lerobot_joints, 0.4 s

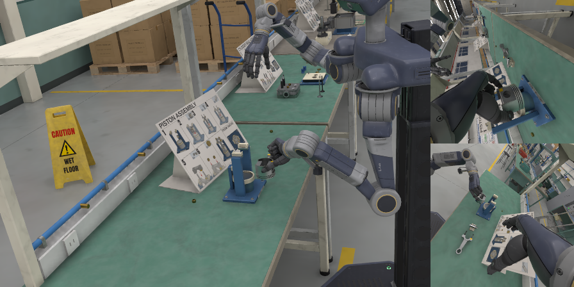R joints 73 93 -45 91 117 -103 -27, 394 -301 353, 0 0 -100, 50 87 0, 96, tips 15 -12 123, 21 106 124, 4 106 125, -13 107 122, -28 104 102. L joints 68 8 -69 126 56 -83 -107, 416 61 117, 78 -25 -58, 31 95 1, 41, tips 16 -9 125, 15 -83 125, 6 -45 63, -10 -43 56, -22 -41 51. Torso joints 548. Base. Camera 466 1600 874, 7 -92 -39, -99 -2 -13
{"right_j1.pos": 72.7, "right_j2.pos": 92.8, "right_j3.pos": -44.7, "right_j4.pos": 90.8, "right_j5.pos": 117.4, "right_j6.pos": -103.4, "right_j7.pos": -27.3, "right_grip.pos": 100, "right_thumb_x.pos": 15.0, "right_thumb_y.pos": -12.1, "right_thumb_z.pos": 123.0, "right_index_x.pos": 21.1, "right_index_y.pos": 105.7, "right_index_z.pos": 124.2, "right_middle_x.pos": 4.0, "right_middle_y.pos": 106.3, "right_middle_z.pos": 125.3, "right_ring_x.pos": -12.5, "right_ring_y.pos": 106.7, "right_ring_z.pos": 121.6, "right_little_x.pos": -28.1, "right_little_y.pos": 104.4, "right_little_z.pos": 102.2, "left_j1.pos": 68.3, "left_j2.pos": 7.8, "left_j3.pos": -69.4, "left_j4.pos": 125.5, "left_j5.pos": 55.5, "left_j6.pos": -82.9, "left_j7.pos": -107.4, "left_grip.pos": 42, "left_thumb_x.pos": 15.6, "left_thumb_y.pos": -8.6, "left_thumb_z.pos": 124.7, "left_index_x.pos": 14.8, "left_index_y.pos": -83.5, "left_index_z.pos": 125.5, "left_middle_x.pos": 6.2, "left_middle_y.pos": -45.0, "left_middle_z.pos": 62.5, "left_ring_x.pos": -10.1, "left_ring_y.pos": -42.5, "left_ring_z.pos": 55.9, "left_little_x.pos": -21.8, "left_little_y.pos": -41.3, "left_little_z.pos": 51.0, "t1.pos": 548.3, "forward.pos": 0.0, "left.pos": 0.0, "turn_left.pos": 0.0}

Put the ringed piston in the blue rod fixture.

{"right_j1.pos": 72.7, "right_j2.pos": 92.8, "right_j3.pos": -44.7, "right_j4.pos": 90.9, "right_j5.pos": 117.4, "right_j6.pos": -103.4, "right_j7.pos": -27.3, "right_grip.pos": 100, "right_thumb_x.pos": 14.9, "right_thumb_y.pos": -12.0, "right_thumb_z.pos": 123.1, "right_index_x.pos": 21.1, "right_index_y.pos": 105.6, "right_index_z.pos": 124.3, "right_middle_x.pos": 3.9, "right_middle_y.pos": 106.3, "right_middle_z.pos": 125.3, "right_ring_x.pos": -12.6, "right_ring_y.pos": 106.7, "right_ring_z.pos": 121.6, "right_little_x.pos": -28.2, "right_little_y.pos": 104.3, "right_little_z.pos": 102.2, "left_j1.pos": 67.6, "left_j2.pos": 7.4, "left_j3.pos": -69.8, "left_j4.pos": 125.7, "left_j5.pos": 55.1, "left_j6.pos": -82.3, "left_j7.pos": -107.1, "left_grip.pos": 27, "left_thumb_x.pos": 15.2, "left_thumb_y.pos": -31.6, "left_thumb_z.pos": 122.0, "left_index_x.pos": 16.6, "left_index_y.pos": -60.7, "left_index_z.pos": 122.6, "left_middle_x.pos": 6.2, "left_middle_y.pos": -45.0, "left_middle_z.pos": 62.4, "left_ring_x.pos": -10.1, "left_ring_y.pos": -43.2, "left_ring_z.pos": 55.7, "left_little_x.pos": -21.1, "left_little_y.pos": -40.5, "left_little_z.pos": 51.7, "t1.pos": 548.4, "forward.pos": 0.0, "left.pos": 0.0, "turn_left.pos": 0.0}
